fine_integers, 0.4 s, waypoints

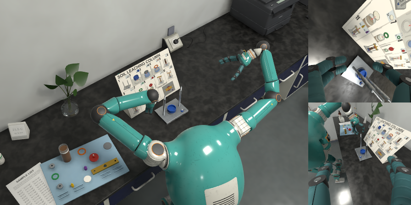R 416 -379 1146, 9 83 -55, 100 -8 4, 126, tips 0 -75 146, 12 74 147, -12 74 147. L 478 87 982, 47 -15 -87, 73 -48 48, 57, tips 0 38 136, 12 -37 137, -12 -37 137. Base. Camera -676 599 2467, 59 -28 -76, -40 -92 2
41640,-37928,114613,-16932,-15879,-9566,12610,0,-7491,14558,1151,7364,14674,-1151,7363,14674,47784,8731,98172,23724,13279,4921,5719,0,3754,13557,1151,-3677,13673,-1152,-3674,13675,0,0,0

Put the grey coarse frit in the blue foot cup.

41656,-37929,114538,-16939,-15884,-9542,12610,0,-7487,14559,1151,7360,14675,-1152,7360,14675,44364,23286,92913,24944,13173,6415,5716,0,3687,13531,1151,-3720,13700,-1152,-3667,13684,-22,-6,2
